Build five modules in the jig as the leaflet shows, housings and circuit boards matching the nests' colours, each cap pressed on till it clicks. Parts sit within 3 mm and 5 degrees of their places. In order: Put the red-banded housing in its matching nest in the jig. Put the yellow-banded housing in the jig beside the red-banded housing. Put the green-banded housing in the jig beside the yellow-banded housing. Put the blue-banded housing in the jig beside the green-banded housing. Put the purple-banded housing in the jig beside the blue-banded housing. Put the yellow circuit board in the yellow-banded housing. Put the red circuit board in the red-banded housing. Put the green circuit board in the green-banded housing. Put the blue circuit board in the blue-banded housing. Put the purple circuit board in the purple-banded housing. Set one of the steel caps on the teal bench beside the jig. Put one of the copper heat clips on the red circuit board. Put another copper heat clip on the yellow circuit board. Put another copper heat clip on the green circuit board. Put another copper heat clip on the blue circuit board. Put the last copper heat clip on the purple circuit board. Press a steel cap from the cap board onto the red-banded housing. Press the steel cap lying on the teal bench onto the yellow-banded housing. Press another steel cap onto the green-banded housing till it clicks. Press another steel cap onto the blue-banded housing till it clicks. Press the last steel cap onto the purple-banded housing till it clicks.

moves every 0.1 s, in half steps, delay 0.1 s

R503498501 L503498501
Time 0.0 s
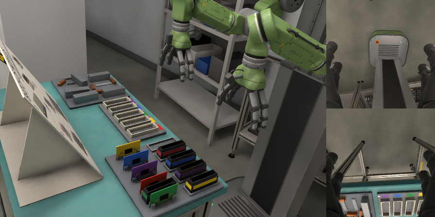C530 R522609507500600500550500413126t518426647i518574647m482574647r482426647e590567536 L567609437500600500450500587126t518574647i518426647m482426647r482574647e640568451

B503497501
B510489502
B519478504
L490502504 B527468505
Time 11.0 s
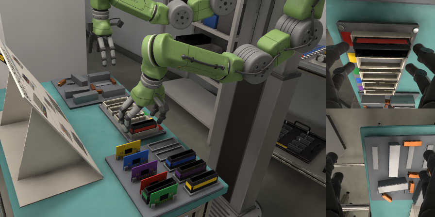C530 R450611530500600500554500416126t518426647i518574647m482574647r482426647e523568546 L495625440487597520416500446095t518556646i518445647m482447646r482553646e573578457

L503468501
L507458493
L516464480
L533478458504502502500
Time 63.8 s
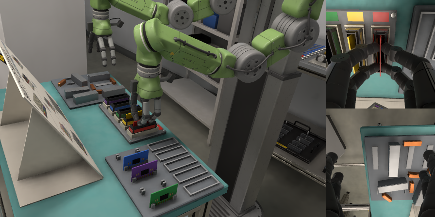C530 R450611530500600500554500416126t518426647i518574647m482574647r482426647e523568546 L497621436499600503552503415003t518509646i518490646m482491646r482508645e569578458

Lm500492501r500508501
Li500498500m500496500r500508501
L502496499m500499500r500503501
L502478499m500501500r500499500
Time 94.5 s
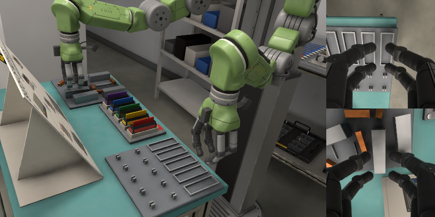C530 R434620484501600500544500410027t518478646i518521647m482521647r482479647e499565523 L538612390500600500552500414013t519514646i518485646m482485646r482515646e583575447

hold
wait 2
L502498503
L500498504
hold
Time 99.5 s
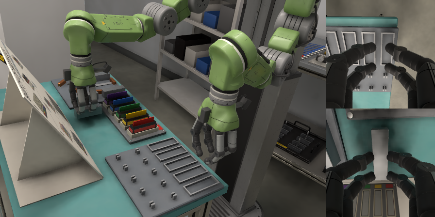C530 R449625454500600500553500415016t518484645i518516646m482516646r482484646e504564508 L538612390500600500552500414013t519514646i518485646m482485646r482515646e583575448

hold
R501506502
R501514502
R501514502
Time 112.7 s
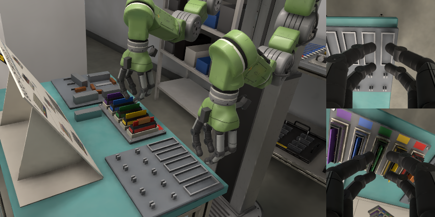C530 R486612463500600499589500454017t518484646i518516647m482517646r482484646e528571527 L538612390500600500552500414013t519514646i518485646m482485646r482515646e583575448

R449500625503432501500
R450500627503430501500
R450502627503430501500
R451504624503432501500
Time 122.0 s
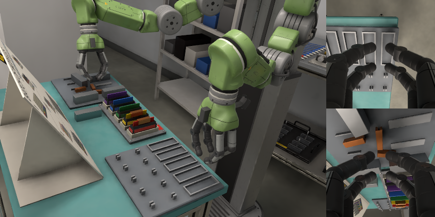C530 R449621497515593467591500542015t519484646i518515647m482516646r482485646e512573540 L538612391500600500552500414013t519514646i518485646m482485646r482515646e583575448

hold
hold
hold
R500516500
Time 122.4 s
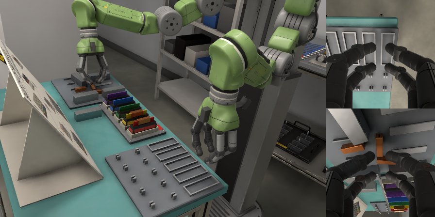C530 R449622497515593468591500542015t519484646i518515647m482516646r482485646e512574540 L538612390500600500552500414013t519514646i518485646m482485646r482515646e583575448

R500530500501502502500
R503526501
R503514501
R503508501
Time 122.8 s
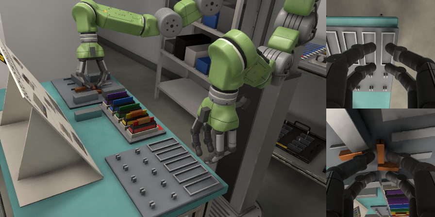C530 R449627496514594468591500541015t519484646i518515647m482516646r482485646e513576540 L538612391500600500552500414013t519514646i518485646m482485646r482515646e583575448

hold
hold
Rm500500501
Rt500502500i500497500m500499501r500502501
Rt500504500i500495500m500496500r500504500
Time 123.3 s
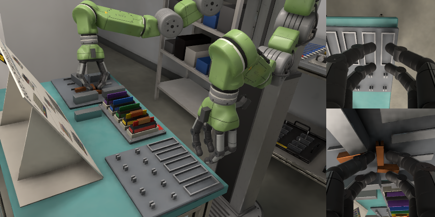C530 R449628496514594468591500541014t519485646i518515647m482515646r482485646e513576540 L538612391500600500552500414013t519514646i518485646m482485646r482515646e583575448

Rt500504500i500495500m500495500r500504500
Rt500504500i500495500m500495500r500505500
Rt500499500i500500499m500496500r500505500
Rt500499500i500500499m500496500r500505500
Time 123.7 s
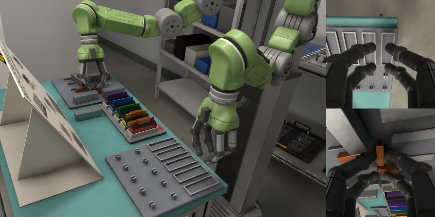C530 R449628496514594468591500541009t519487647i518512647m482510646r482490647e513576540 L538612391500600500552500414013t519514646i518485646m482485646r482515646e583575448

Rm500496500r500505500
Rm500496501r500501500
Rm500496500
Rt500512495i500483493m500485492r500518491
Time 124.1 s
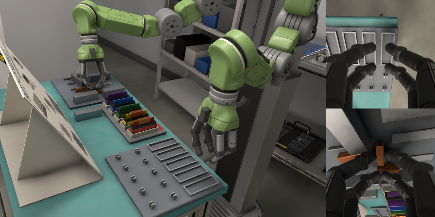C530 R449627496514594468591500541010t519487647i518513646m482506647r482492647e513576540 L538612390500600500552500414013t519514646i518485646m482485646r482515646e583575448

Rt500524487i500467481m500470480r500534478
Rt500527484i500463476m500466474r500538472
R501494502t500522488i500470482m500472481r500532479
R503474501t500521489m500473482
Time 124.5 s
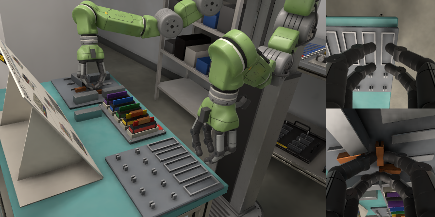C530 R449628496514594468591500541004t519489645i518510646m482504645r482494646e513576540 L538612390500600500552500414013t519514646i518485646m482485646r482515646e583575448

R504452500500502500500t500515493i500477488m500480488r500524486
R513432487500514500500t500513494i500480490m500483490r500521488
R526426469500530500500t500515493i500478489m500481489r500523487
R549450443500554500500t500519490i500474485m500476485r500527483e549510495
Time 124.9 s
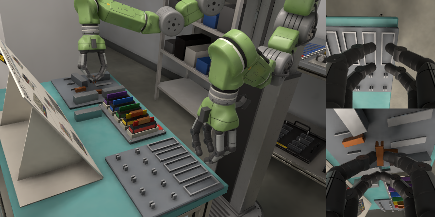C530 R451615493510594467595501530005t519489646i518510646m482505645r482495646e516574540 L538612391500600500552500414013t519514646i518485646m482485646r482515646e583575448

R567480419499576498500t500522489i500470482m500472482r500531480e569528497
R576494407499588498500t500524486i500466478m500468478r500535476
R578496403499594498500t500527484i500463475m500465474r500538472
R578498403497594499500t500529481i500460470m500462470r500540467
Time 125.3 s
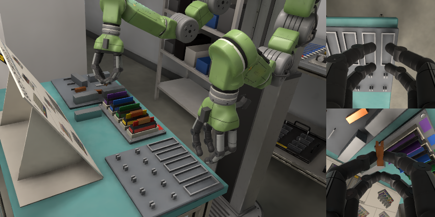C530 R468612471485594469591501459004t519490645i518510645m482504645r482495646e530580538 L538612390500600500552500414013t519514646i518485646m482485646r482515646e583575447

R575500405497592499500
R566498418497580499500t500529482
R552500436497564499500
R531504464497538499500
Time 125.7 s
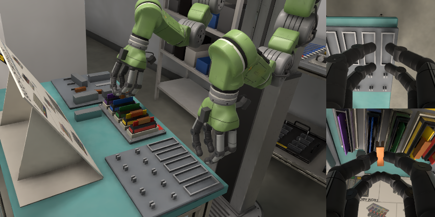C530 R481612454470593480557501418004t519490645i518510645m482504645r482495645e534581530 L538612390500600500552500414013t519514646i518485646m482485646r482515646e583575447

R513506487499516498500
R504504500t500526484i500462473m500465473r500538471
Rt500520489i500469481m500472481r500531479
R500500504t500514494i500477488m500480489r500523487
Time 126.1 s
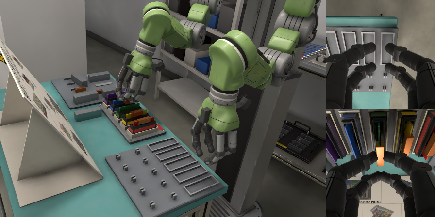C530 R482613453470594482553500415004t519490645i518510645m482504645r482495646e534581529 L538612390500600500552500414013t519514646i518485646m482485646r482515646e583575448

Rt500512495i500480490m500483491r500520489
hold
Rm500482490
R501502502497500499500
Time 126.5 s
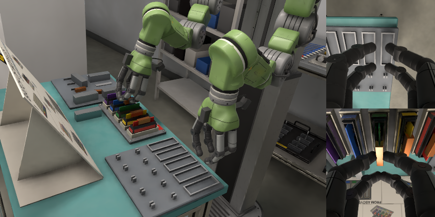C530 R482613453470594481553500415005t519489646i518510646m482505645r482495646e534581529 L538612390500600500552500414013t519514646i518485646m482485646r482515646e583575447

R501508502496500498500
R499512503496498498500
R499514503
R502516503
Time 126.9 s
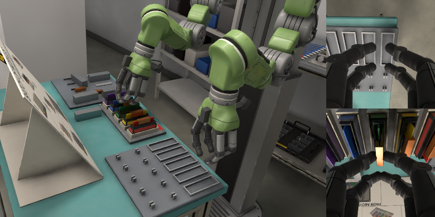C530 R481616453471594479554498416005t519489646i518510646m482505645r482495646e535583530 L538612390500600500552500414013t519514646i518485646m482485646r482515646e583575447

R502514503
R501508502
hold
hold
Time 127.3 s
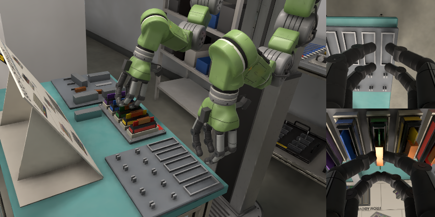C530 R481618453471594479554498416005t519489646i518510646m482505645r482495646e535583531 L538612390500600500552500414013t519514646i518485646m482485646r482515646e583575447

hold
Rt500507497i500490496m500490496r500511495
Rt499500500i500499500m500499500r500501500
Rt500499500i500501500m500501500r500499500
Rt500499500i500501500m500501500r500499500
R501500502t500498499i500502499m500502499r500499499
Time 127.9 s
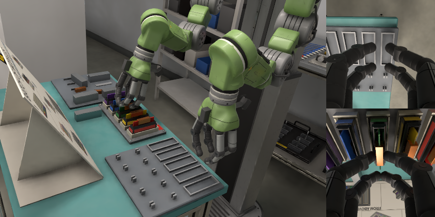C530 R481618453471594479554498416009t518486647i518512646m482507646r482493647e535583531 L538612390500600500552500414013t519514646i518485646m482485646r482515646e583575447

Rt500498499i500502499m500502499r500498499
Rt500497500i500503500m500502500
Rt500499500i500502500m500505500r500494500
R502490503t500500501i500501501m500506501r500493501
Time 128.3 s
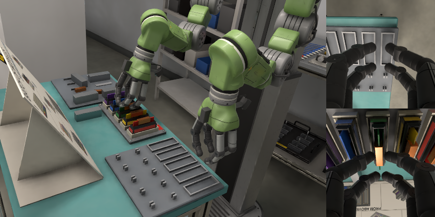C530 R481618453471594479554498416014t518484646i518514646m482510645r482490646e535583531 L538612390500600500552500414013t519514646i518485646m482485646r482515646e583575447

R502474503i500501501
R495470508500502500500m500503501
R486478519500504500500m500502501
R470490538500508500500
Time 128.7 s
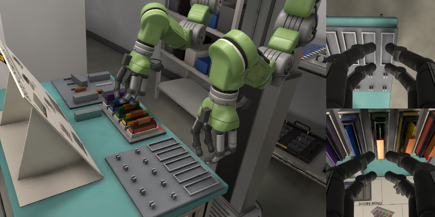C530 R480613455471594479553498415015t518484647i518515647m482515646r482485647e534582531 L538612390500600500552500414013t519514646i518485646m482485646r482515646e583575447

R450496563500514500500
R436498581501516502500
R426500592503518501500
R422500594503520501500
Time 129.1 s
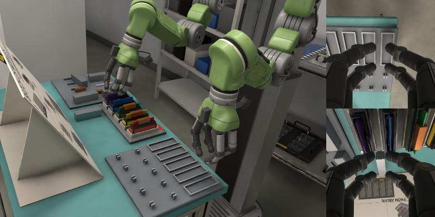C530 R464613474469594484541498409015t518484647i518515647m482515646r482485647e533583536 L538612390500600500552500414013t519514646i518485646m482485646r482515646e583575447

R424500593504520502500
R432508583502518503500
R446526568501516502500
R466538543503510501500
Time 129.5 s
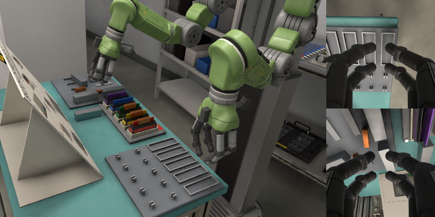C530 R451616489467594488530499405015t518484647i518515647m482515646r482485647e531584540 L538612390500600500552500414013t519514646i518485646m482485646r482515646e583575447

R485538521
R495526508501502502500
R501512502
hold
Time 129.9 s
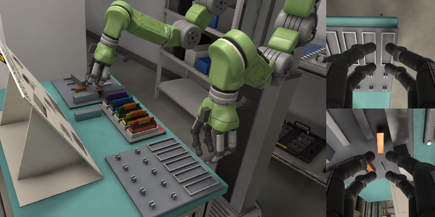C530 R449622492466594490528500404015t518484647i518515647m482515646r482485647e531585540 L538612390500600500552500414013t519514646i518485646m482485646r482515646e583575447

hold
hold
R503504505500502500500
R506510506
R505516504
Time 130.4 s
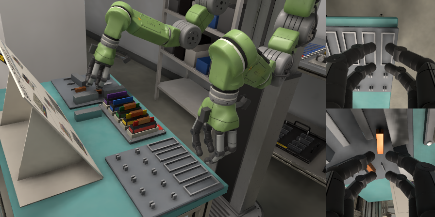C530 R450623492466594490527500404015t518484647i518515647m482515646r482485647e532586541 L538612390500600500552500414013t519514646i518485646m482485646r482515646e583575447

R503518501
R501516502
R501514502
R501508502
